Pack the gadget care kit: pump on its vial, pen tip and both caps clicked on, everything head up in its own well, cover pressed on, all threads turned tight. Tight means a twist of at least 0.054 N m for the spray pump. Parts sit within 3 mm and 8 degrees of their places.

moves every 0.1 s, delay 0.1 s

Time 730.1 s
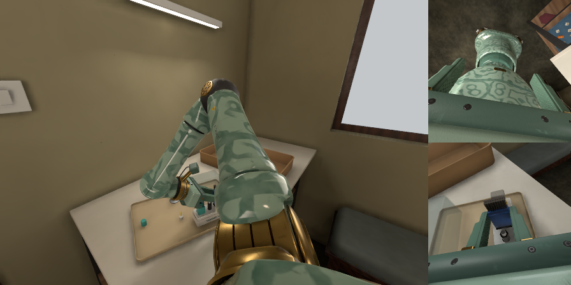C521 R500597373577550541547500412033e502511354 L452561226512599499515499599110e431502155 E419521

R501507500
R501504499500500500500
R500502500
hold
hold
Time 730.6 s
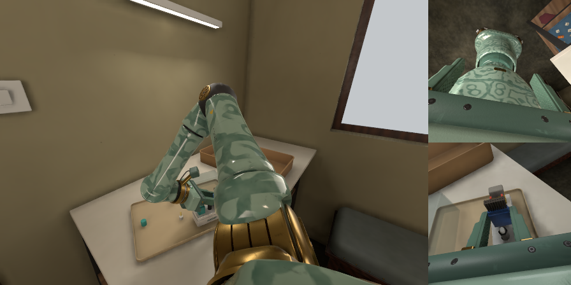C521 R500599373577550541546501411033e501514355 L452561226512599499515499599110e431502155 E419521

R500502500
R500505500
R501509500e501509505
R501511500
R501509500
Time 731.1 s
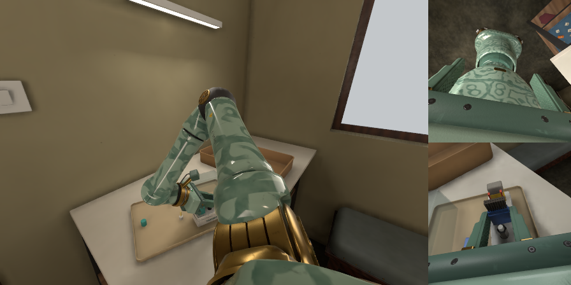C521 R500603373577549541546501411033e500516356 L452561226512599499515499599110e431502155 E419521

R500506500
hold
R500501500500500500510
R500501500500500501507
hold
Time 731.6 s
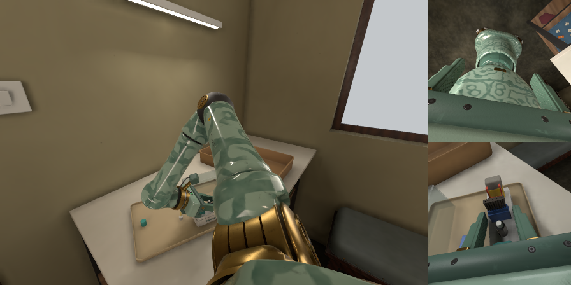C521 R500605373577549541546501411043e499519357 L452561226512599499515499599110e431502155 E419521

hold
R501499499
hold
hold
R500493500
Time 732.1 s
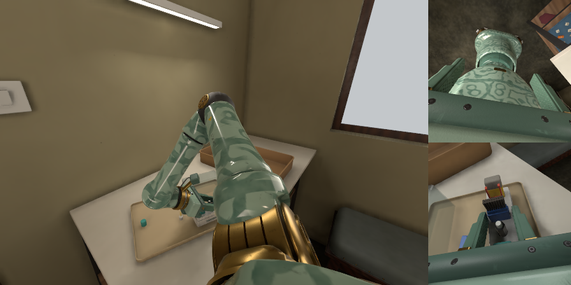C521 R500605373576550541546501411040e500519357 L452561226512599499515499599110e431502155 E419521

R500485500
R501475500
R500467499
R496465499498498503500e518473487
R490468498495495508496e529477489
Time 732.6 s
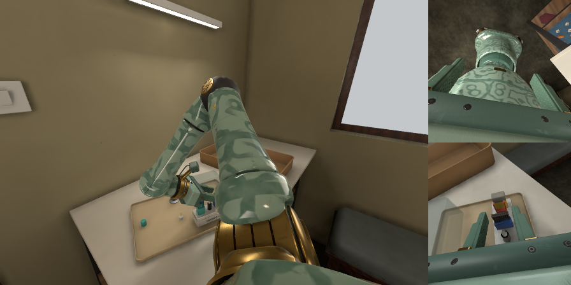C521 R499593373576551541547501412040e502510353 L452561226512599499515499599110e431502155 E419521

R483481496491491514500e540489495
R476495495487488519496
R472509494483486522500
R469518494480485524497
R468523493479485523500
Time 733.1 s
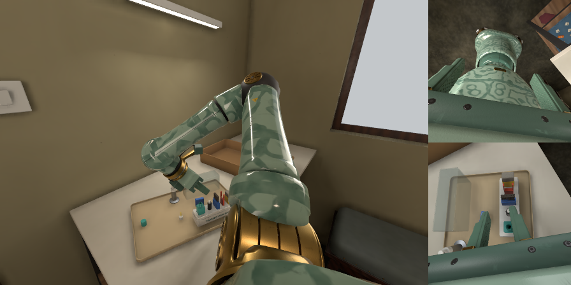C521 R488589371545581538564500423029e524508352 L452561226512599499515499599110e431502155 E419521

R468524493478484522497
R469525493478485520500
R472526493479487517500
R479523495484490512500
R487517497489493508500
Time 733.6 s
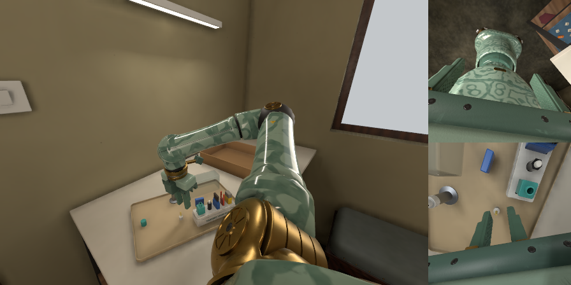C521 R471603367505600507582500443026e537526356 L452561226512599499515499599110e431502155 E419521

R494508499494497504500
hold
hold
hold
R501505500
R502511499
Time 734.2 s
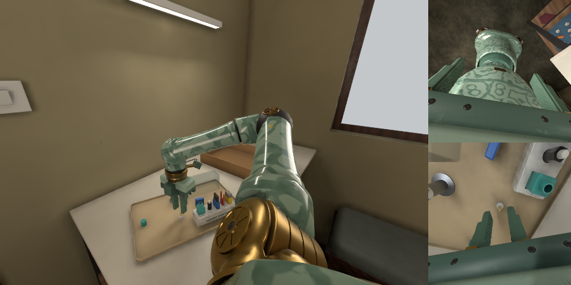C521 R469606367500600500585500447026e537529358 L452561226512599499515499599110e431502155 E419521

R502516499
R501518500
R500516500
R500511500
hold
